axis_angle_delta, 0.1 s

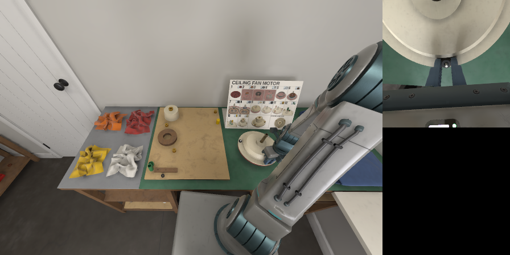R 356 -191 70, 0 0 -100, 27 -96 0, 16. Base. Camera -1 158 716, 64 7 -77, 10 -99 0

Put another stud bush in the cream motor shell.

position: 0.2 0.0 -0.2; rotation: 0.49 0.64 -0.60 0.1; gripper: 1.2
base: 0.0 0.0 0.0
